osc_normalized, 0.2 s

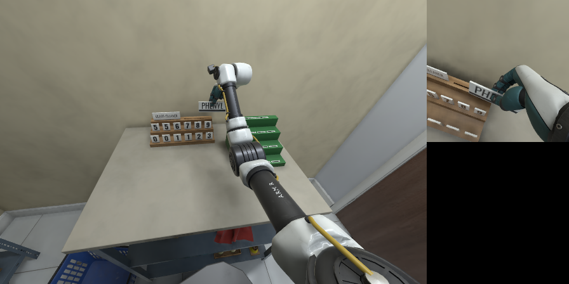R 712 -371 190, 19 30 -94, 93 -36 8, 0, tips 15 40 125, 23 54 126, 6 53 126, -10 41 58, -21 40 53. Base. Head -28 35. Camera 121 -45 513, 66 -38 -65, -47 -88 5

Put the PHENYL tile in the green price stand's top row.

[-0.238, -0.208, 0.063, 0.004, 0.006, 0.009, 0.99, 0.000, 0.000, 0.000, 0.000, 0.000, 0.000, 0.000, 0.000, 0.000, 0.000, 0.003, -0.006, -0.002, 0.008, -0.008, 0.000, 0.000, 0.000, 0.000, 0.000]
